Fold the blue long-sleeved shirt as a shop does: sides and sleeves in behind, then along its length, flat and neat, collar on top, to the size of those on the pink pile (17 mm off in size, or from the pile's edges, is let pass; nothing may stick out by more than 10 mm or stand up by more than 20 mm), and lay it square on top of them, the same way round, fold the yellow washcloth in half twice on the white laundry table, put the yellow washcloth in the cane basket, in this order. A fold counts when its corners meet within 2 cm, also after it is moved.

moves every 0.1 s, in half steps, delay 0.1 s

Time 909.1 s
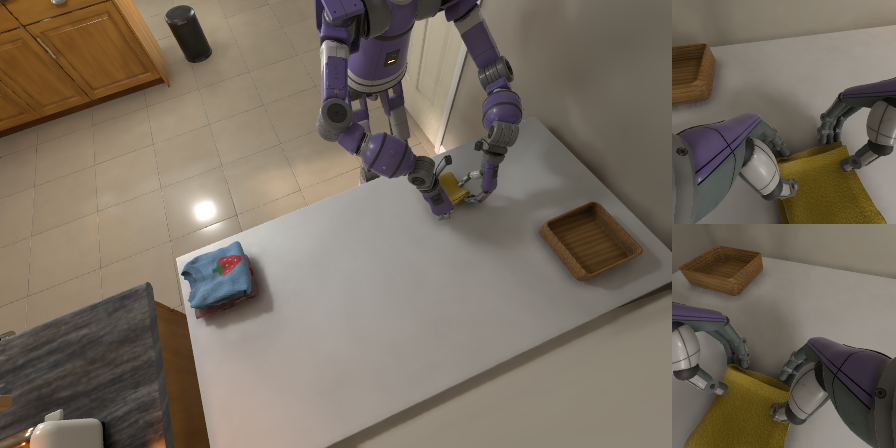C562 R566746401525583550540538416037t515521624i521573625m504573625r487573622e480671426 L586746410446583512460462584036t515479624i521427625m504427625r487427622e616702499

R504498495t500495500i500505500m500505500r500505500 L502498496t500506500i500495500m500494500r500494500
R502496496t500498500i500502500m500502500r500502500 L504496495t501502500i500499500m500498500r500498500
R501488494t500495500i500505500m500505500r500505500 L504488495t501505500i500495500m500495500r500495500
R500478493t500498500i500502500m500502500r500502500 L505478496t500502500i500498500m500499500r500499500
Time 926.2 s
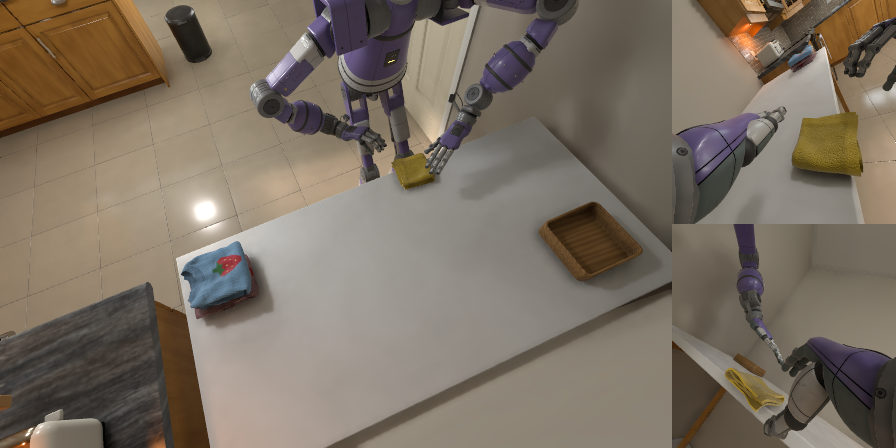C562 R513745461566558452546418466073t514503624i521590625m504591625r488591622e423685469 L571737442493599489555513583029t555396574i527356597m504347602r483355597e634637489

L518472501511472494500e490464500
L517476502509474496500e489468498
L517478502509474496500e494472502
L517476502509476496500e496474505
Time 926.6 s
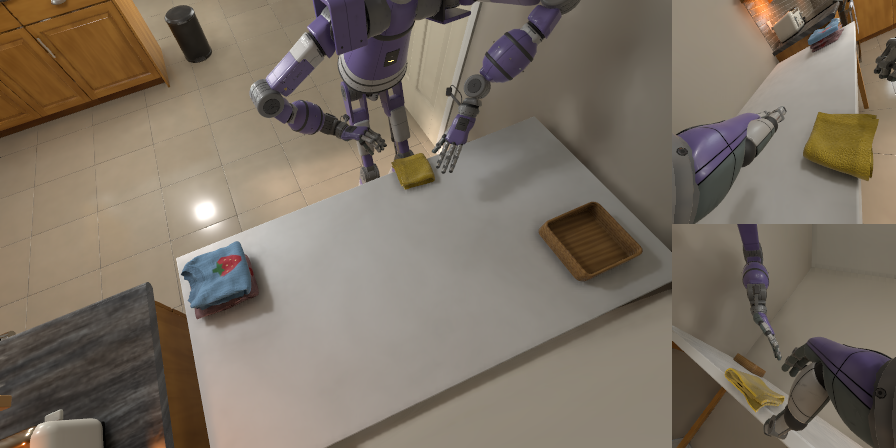C562 R513745461566558452546418466073t514503624i521590625m504591625r488591622e423685469 L575731442498600495537505593029t555396574i527356597m504347602r483355597e633630490

L516476501509478496500e496476505
L514482502509482496500e500486507
L508488501506488498500e502494506
Le497496500
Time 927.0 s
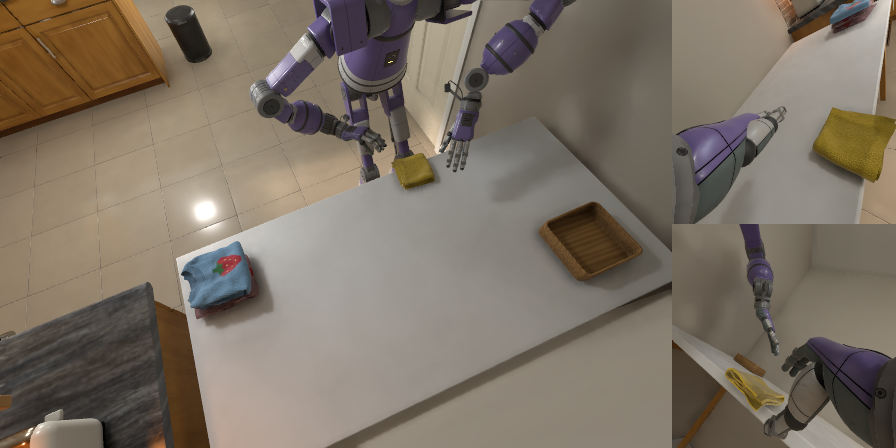C562 R513745461566557452546418466073t514503624i521590625m504591625r488591622e423684469 L578727443501600501524499597029t555396574i527356597m504347602r483355597e633627491

L500502500
hold
hold
Le522530516
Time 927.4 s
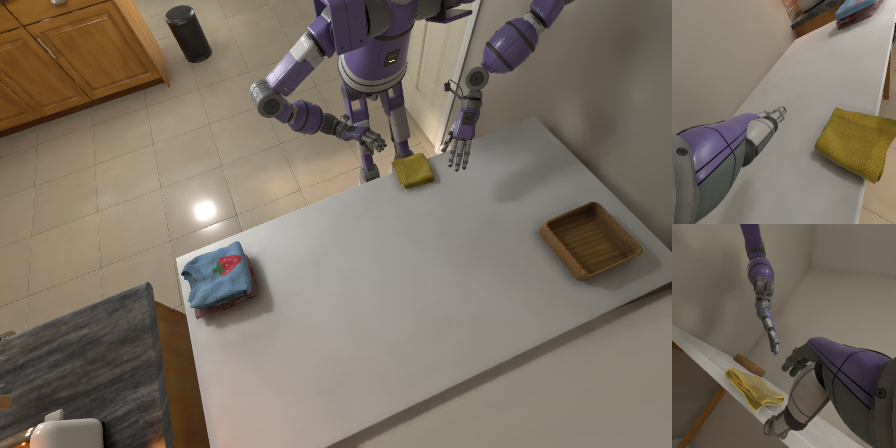C562 R513745461566557452546418466073t514503624i521590625m504591625r488591622e423685469 L578727443501600501523498597029t555396574i527356597m504347602r483355597e632626491

Le536554528
L500500500e541564534
Le537570535
Le532570536
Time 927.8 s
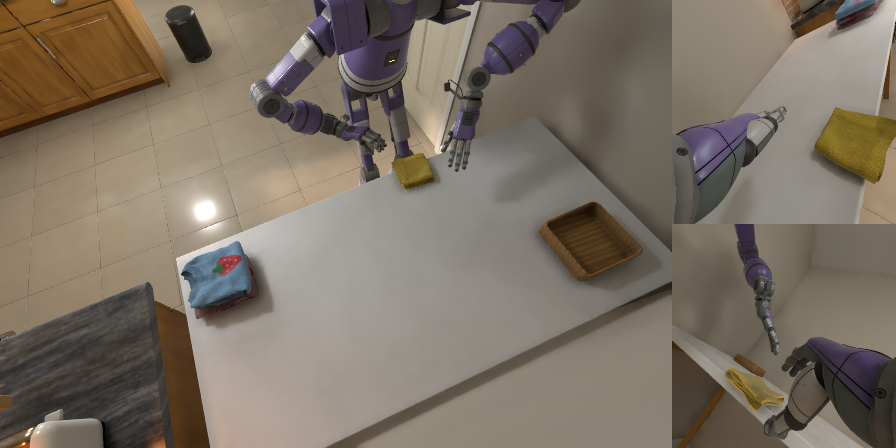C562 R513745461566558452546418466073t514503624i521590625m504591625r488591622e423685469 L578727443501600502523498597029t555396574i527356597m504347602r483355597e640640497

Le524572535
Le518572534
Le513574533
Le509570531
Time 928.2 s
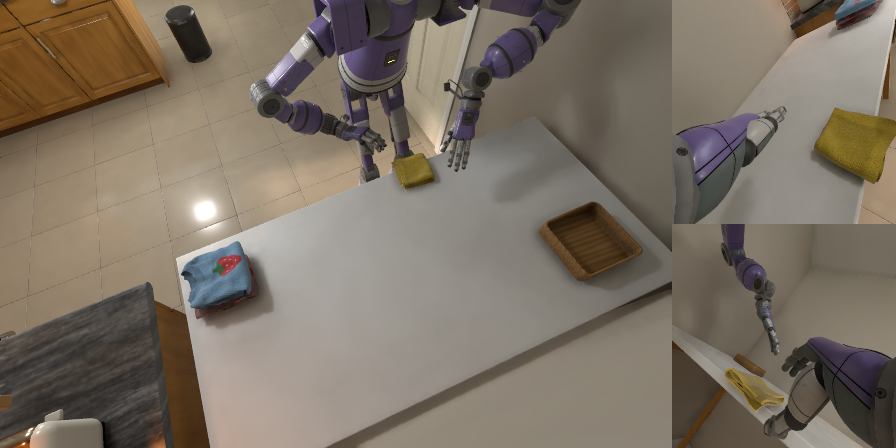C562 R513745461566557452546418466073t514503624i521590625m504591625r488591622e423685469 L578727443501600502524498597029t555396574i527356597m504347602r483355597e644655505

Le502570529
Le498568527
Le493568528
Le488570527
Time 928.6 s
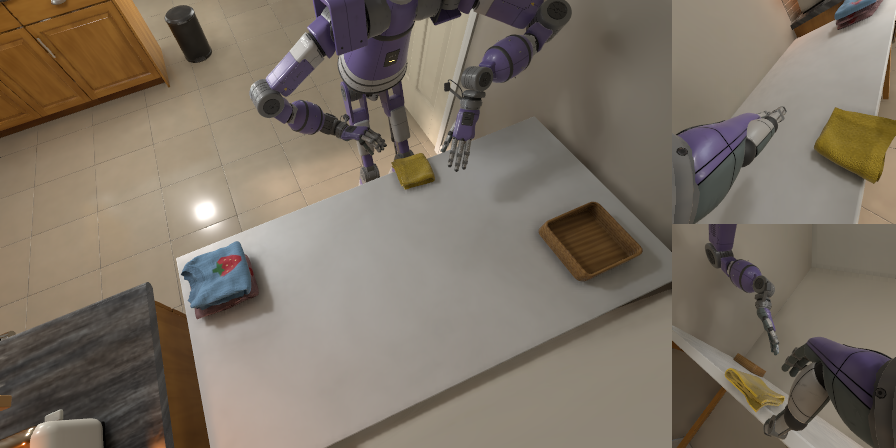C562 R513745461566558452546418466073t514503624i521590625m504591625r488591622e423685469 L578727443501600502524498597029t555396574i527356597m504347602r483355597e644670511

Le484568525
Le480568523
Le474570522
Le467570523
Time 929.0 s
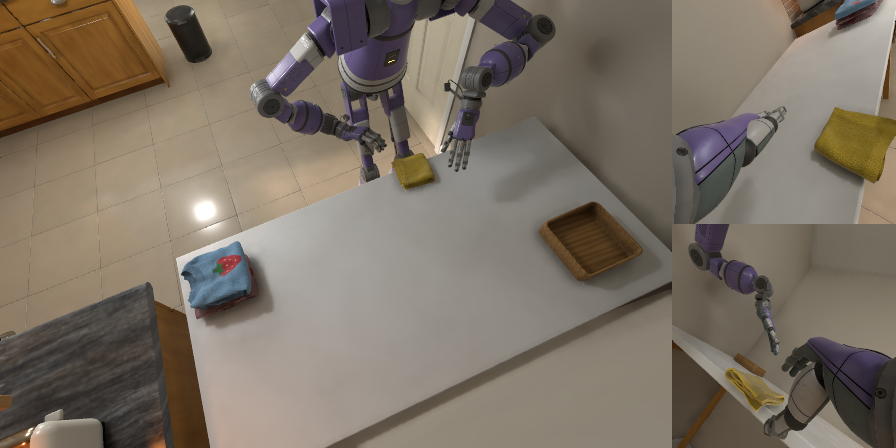C562 R513745461566558452546418466073t514503624i521590625m504591625r488591622e423685469 L578727443501600502524498597029t555396574i527356597m504347602r483355597e640685516

Le461570522
Le455570520
Le448570517
Le438572517
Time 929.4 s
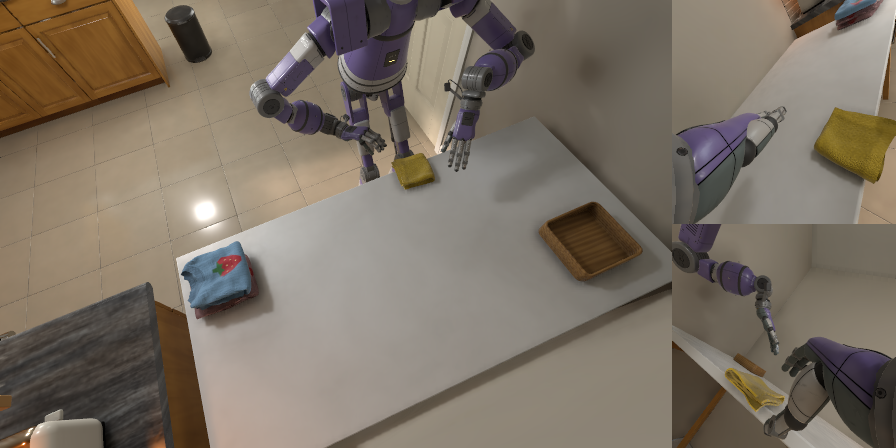C562 R513745461566558452546418466073t514503624i521590625m504591625r488591622e423685469 L578727443501600501524498597029t555396574i527356597m504347602r483355597e630701521

Le443558514
hold
hold
hold
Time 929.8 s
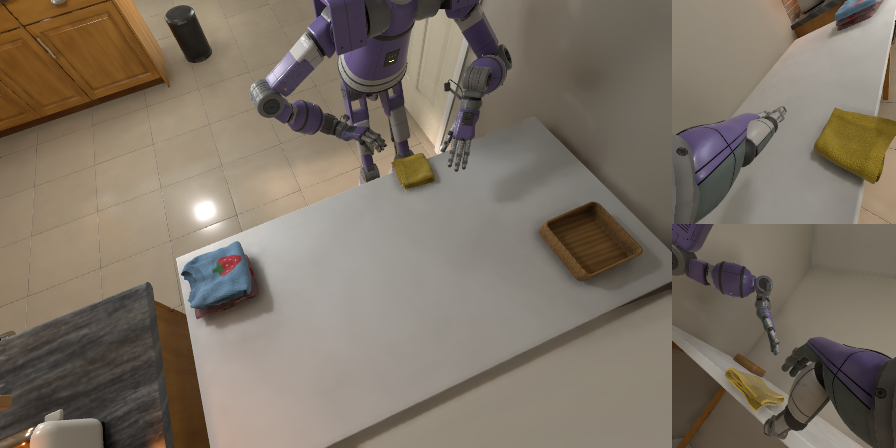C562 R513745461566557452546418466073t514503624i521590625m504591625r488591622e423685469 L578727443501600501524499597029t555396574i527356597m504347602r483355597e622708522

R509510496496498501500t501500500
R520522493492498499500t501501500i500499500m500499500 L500500500
R527526489490498500500
R529526488488498501500t500501500r500499500
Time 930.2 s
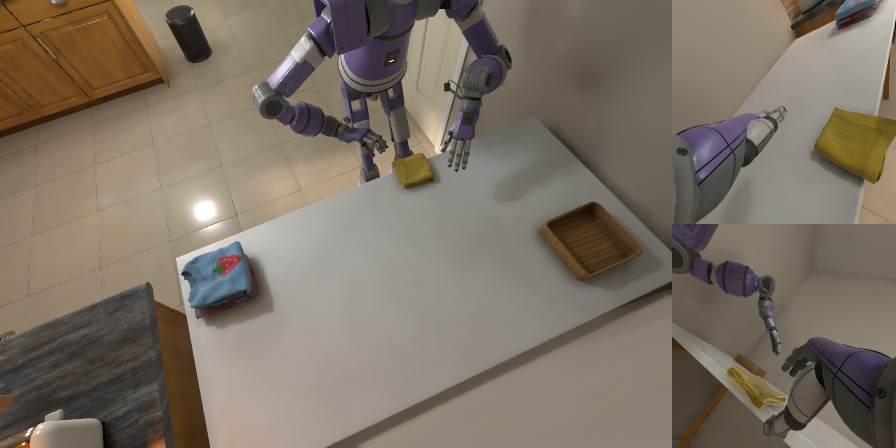C562 R516748460567555450546417470072t515503624i521590625m504590625r488591622e426689469 L578727443501600501524498597029t555396574i527356597m504347602r483355597e622708522

R530526487488496501500
R533524485488496501500t500501500i500499500
R536520485488496501500m500499500
R536516485487496500500m501500500r500499500
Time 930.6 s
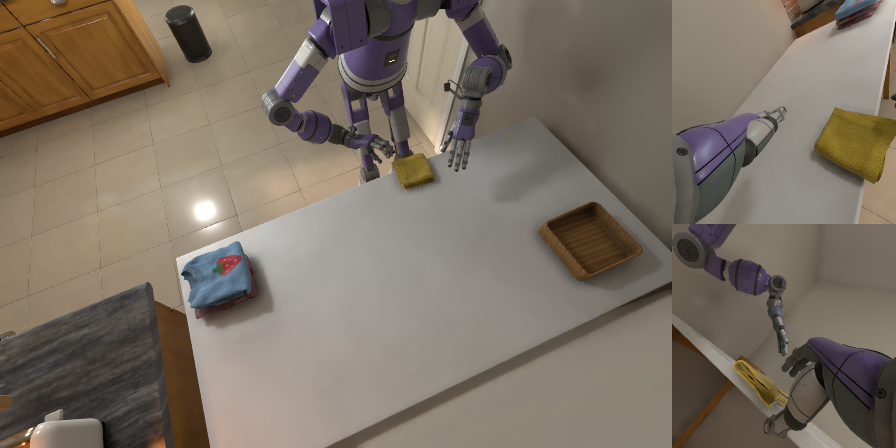C562 R524754456568551447548414480070t515504624i521589625m504590625r488590622e432696468 L578727443501600501524498597029t555396574i527356597m504347602r483355597e622708522

R536510485488498501500t500501500m500499500
R536504485490498503500t500502500i500498500m500498500r500498500
R535500483491496504500t500506500i500496500
R533500485492496506500t500502500i500498500m500498500r500498500
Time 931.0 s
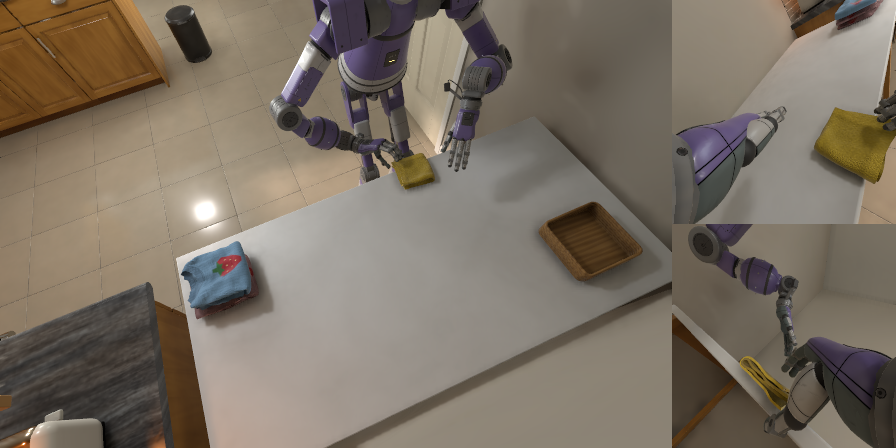C562 R531755453569547444549414487068t515505624i521588625m504588625r488589622e437700467 L578727443501600501524499597029t555396574i527356597m504347602r483355597e622708522

R530498487492498506500t500506500i500496500m500498500
R526496488494498505500t500499500i500501500m500499500
R517496492i500501500
hold
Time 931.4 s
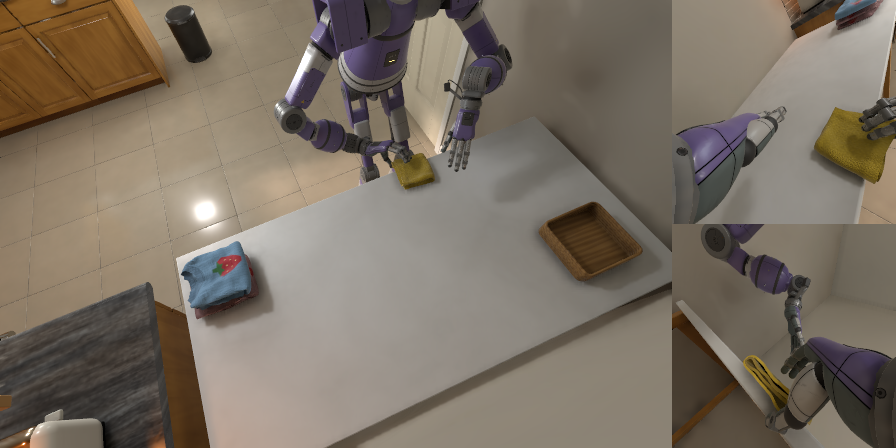C562 R537754450568547443553415493063t515508624i521586625m504587625r488587622e439701465 L578727443501600501524499597029t555396574i527356597m504347602r483355597e622708522

R500500500
hold
R500500500498500501500t500501500i500499500r500498500
R503496500498500504500m500499500r500499500
R504490499499500506500t500502500i500498500m500498500r500498500
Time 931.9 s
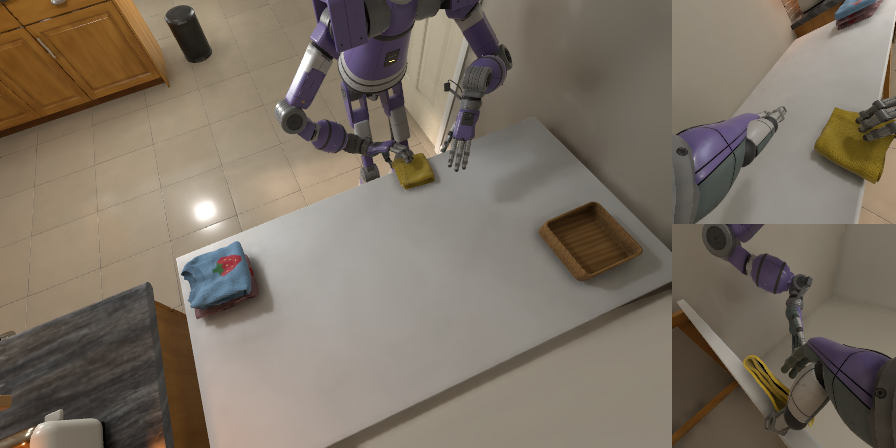C562 R538754450567547443554416493064t515508624i521586625m504586625r488586622e439701465 L578727443501600501524498597029t555396574i527356597m504347602r483355597e622708522

R504488499499500508500t500506500i500496500r500494500
R506488501499500508500t500502500i500497500m500498500r500498500
R506490501499500508500t500505500i500497500m500498500r500495500
R504492499499500508500t500511499i500493500m500495500r500495500
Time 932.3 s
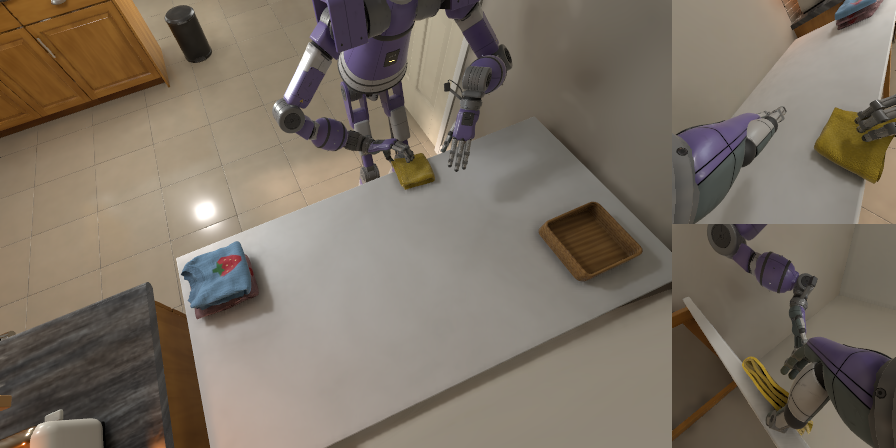C562 R539752450565551443558419494057t515511624i521583625m504584625r488583622e437699465 L578727443501600501524499597029t555396574i527356597m504347602r483355597e622708522

R502492499499500508500t500501500i500499500m500499500r500498500
R502492499498500511500t500507500i500494500m500497500r500496500
R500494500500498513500t500497500i500501500m500498500r500501500
R500494500500498513500t500501500i500498500m500497500r500498500
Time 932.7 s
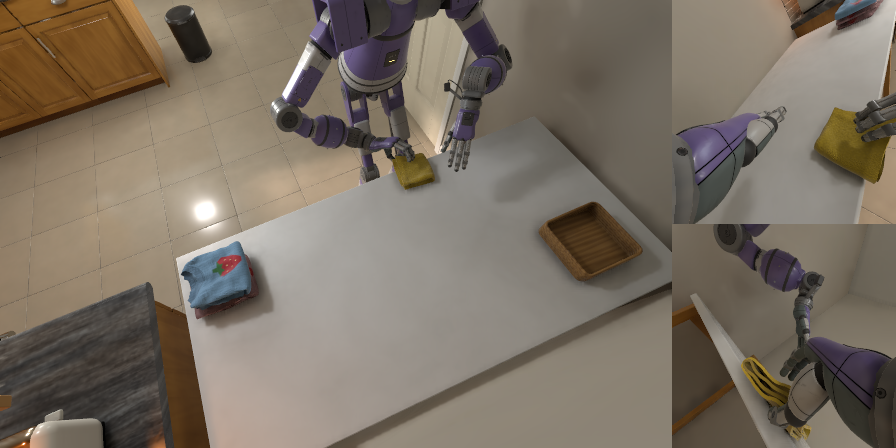C562 R539750450560556443565424495046t515518624i521577625m504581625r488578622e435697464 L578727443501600501524499597029t555396574i527356597m504347602r483355597e622708522

R500494500500500513500t500501500i500499500m500499500r500497500
R501494502500500513500t500508500i500495500m500499500r500495500
R501496502500500513500t500502500i500497500m500495500r500498500
R500496500500500513500t500507499i500496499m500496499r500496500
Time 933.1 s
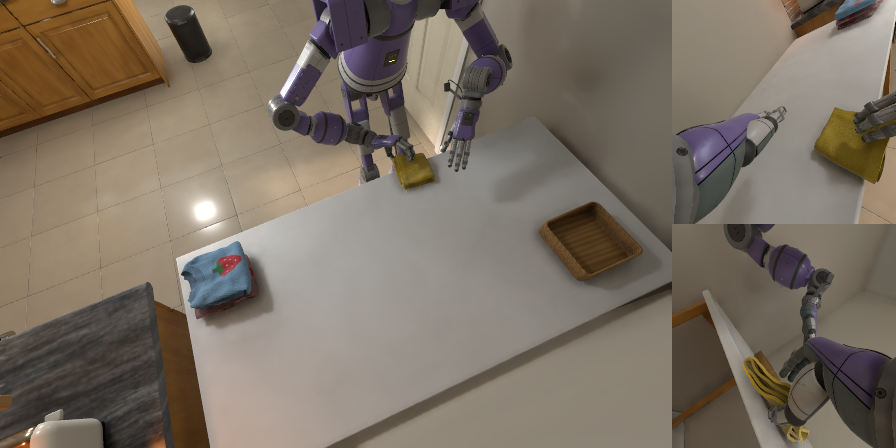C562 R539749450554561442572431495040t515521624i521574625m504578625r488575622e434695464 L578727443501600501524499597029t555396574i527356597m504347602r483355597e622708522

R500496500498498514500t499500500i500498500m500498500r500499500
R502496499500498513500t500502500i500497500m500495500r500497500e497490490
R502496499500500513500
R500496503498500511500t500503500i500496500m500495500r500496500
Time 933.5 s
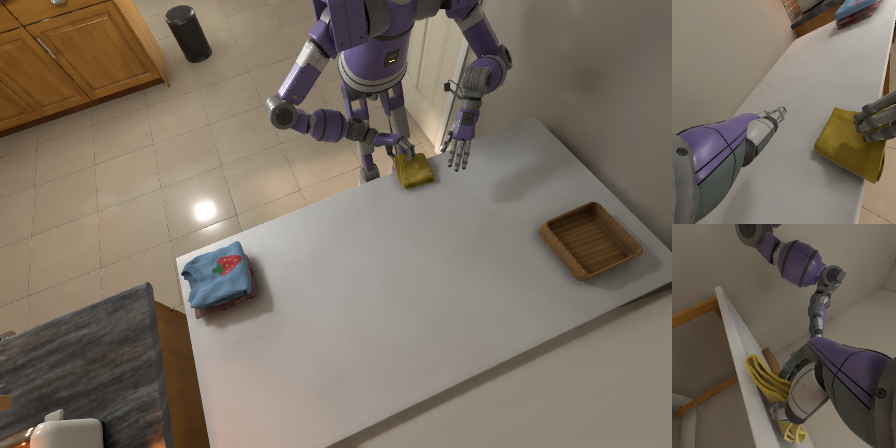C562 R539749450549566442578438496035t515523624i521572625m504574625r488572622e433693463 L578727443501600501524498597029t555396574i527356597m504347602r483355597e622708522

R500496503498498511500t500501500i500499500m499500500r500495500
R498496501498498511500t500509498i500496499m500498499
R497496500498500511500t500503500i500497500m500496500
R497496500498500511500t500503500i500498500m500498500r500498500
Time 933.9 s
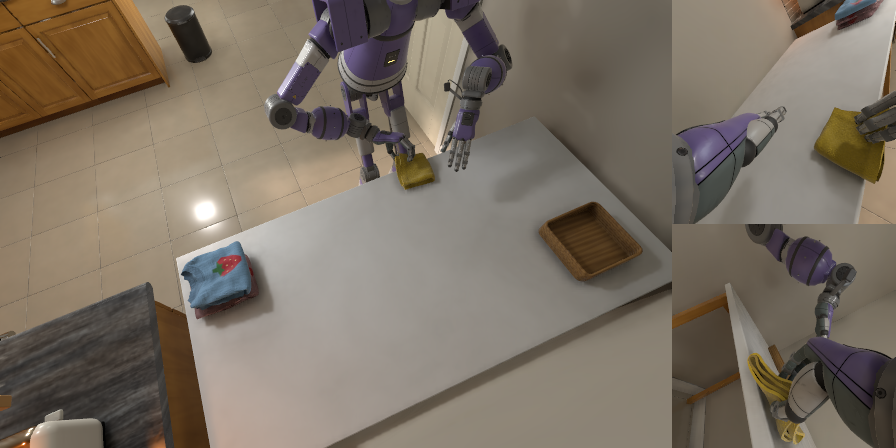C562 R538748450543569442584446497025t515529623i521568625m504569625r488567622e432692462 L578727443501600501524499597029t555396574i527356597m504347602r483355597e622708522

R498498501498498511500t501510498i499494499m500496499r500497500
R498498501500498510500t502522493i499487497m500493498r500496500
R498498501500500510500t502525491i499486496m500492498
R497500500i500489497m500493499r500497500
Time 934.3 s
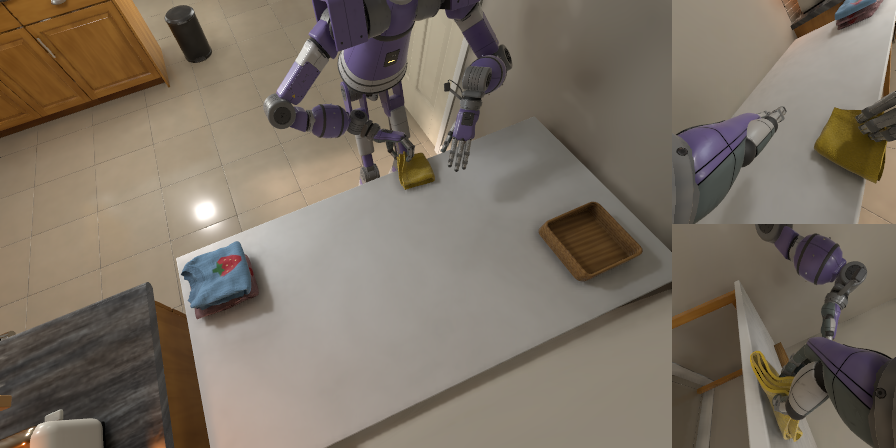C562 R538748450538572442588452498009t516539621i520561624m504564624r488564622e432691461 L578727443501600501524499597029t555396574i527356597m504347602r483355597e622708522

R497500500501500504500t502516494i500488497m500494499r500497500
R497500500501500504500t502516493i500488496r500497500
R497500500498500504500t502518493i500487496m501494498r500497500
R496500501498500504500t502519492i499486495m501493498r500497500
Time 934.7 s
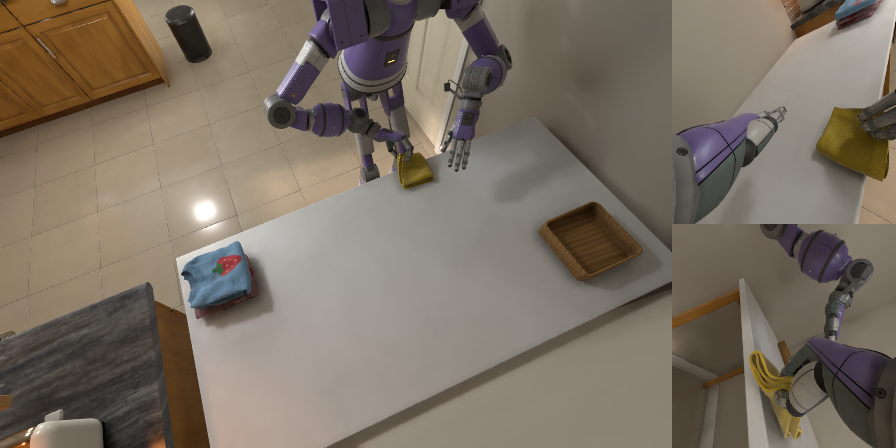C562 R537748450535573442590456498007t516539622i521561624m504561624r488560622e432691461 L578727443501600501524499597029t555396574i527356597m504347602r483355597e622708522

R496500501501500504500
R497500500501500504500t501520492m500493498r500498500
R497500500i500485495r500498500
R497500500500500503500t502520491m500493497
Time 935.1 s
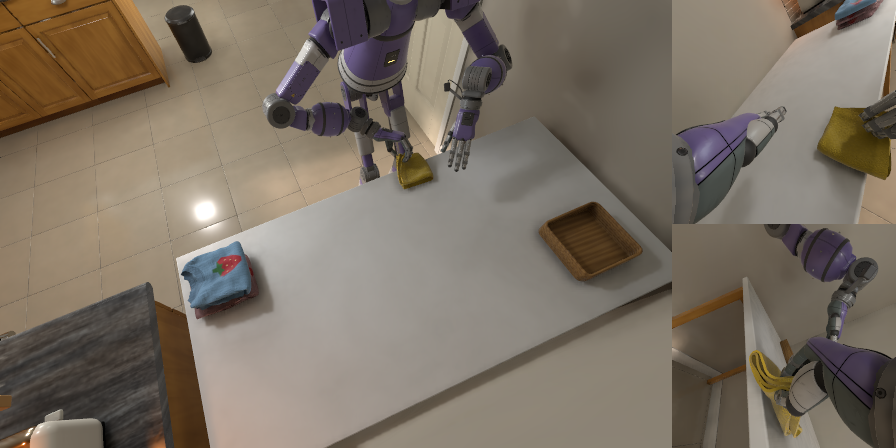C562 R536748451533574442591458499006t516540622i520561624m504561625r488558622e432690461 L578727443501600501524499597029t555396574i527356597m504347602r483355597e622708522

R497500500t502520491i500484495m500492497r500498500
Rt502521490
hold
Rt501522490i499484494m501492497r500499500
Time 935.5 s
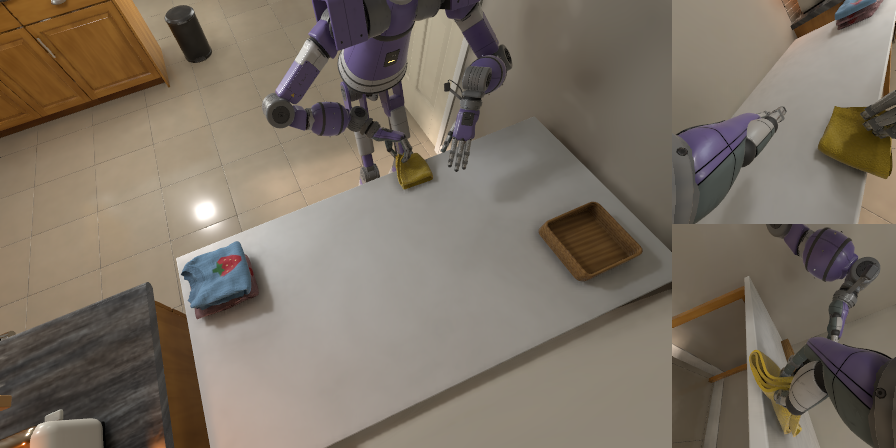C562 R536748450532574442591459498006t517539623i522560625m504560625r488555622e431690461 L578727443501600501524499597029t555396574i527356597m504347602r483355597e622708522

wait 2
R500498500503502500500m500491497 L511504504494498502500
R502496499506502501500 L520508510490494503500
R504492499506504501500t501523490i499484494r500499500 L527510515487494502500
R504492499506504501500i499483494 L525510516487496502500
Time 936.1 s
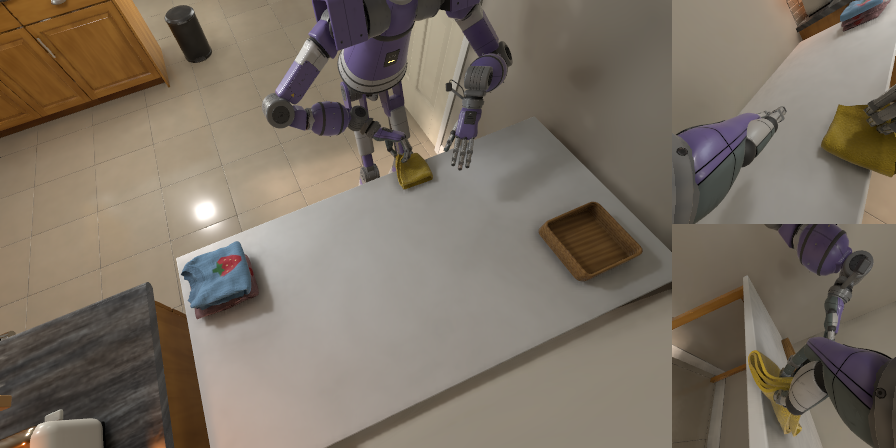C562 R536747450531576443591460496006t517539623i522560625m504559625r488555622e432690460 L582728445500600495521505598029t555396574i527356597m504347602r483355597e624708530

R505492496507504500500 L527512515485494504500
R505490494507504500500 L527512515485494504500
R506488495508506501500t501524489m501491496r500499500 L526512518484494502500
R508486494511506502500 L526512518482492503500
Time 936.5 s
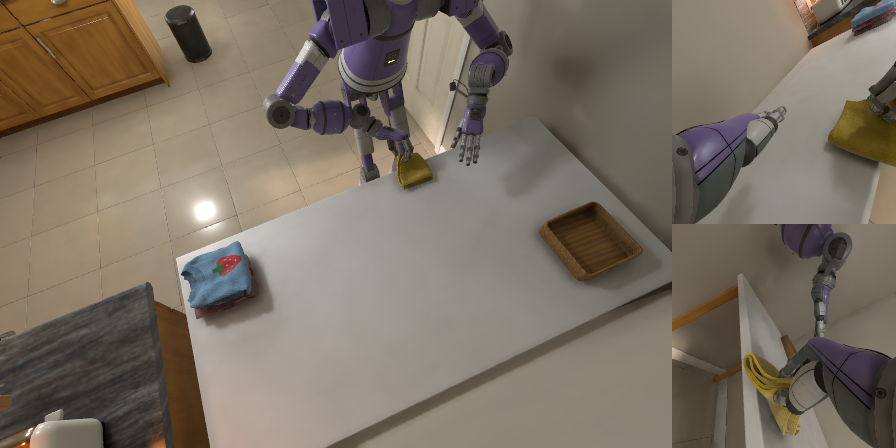C562 R537745450529580447591460489006t517539623i523559625m504559625r488554622e432689459 L588731448498598481516519597029t555396574i527356597m504347602r483355597e627706543

R511484492511508502500 L525512519482492503500
R513482488512508503500 L522512519482492503500
R515480486512508503500 L521512517482492503500
R516478485514508502500t502525489 L520512520481494502500
